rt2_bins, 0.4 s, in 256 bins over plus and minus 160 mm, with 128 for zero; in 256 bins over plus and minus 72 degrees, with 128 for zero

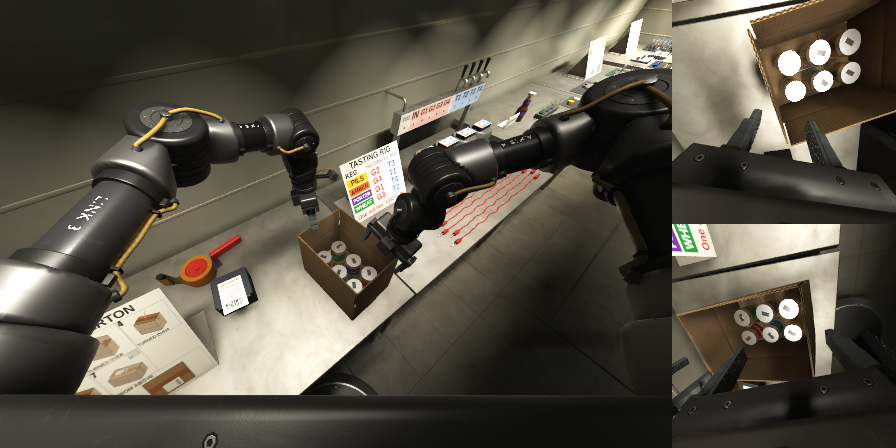R 458 -122 270, 18 17 -97, -71 -66 -24, 110. L 593 73 251, -10 -9 -99, -97 -22 12, 60. Base. Head 0 50. Camera 127 0 784, 64 0 -77, 0 -100 0

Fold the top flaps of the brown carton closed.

0 133 133 105 128 128 127 0 126 126 104 128 128 127 115 128 128 128 128 128
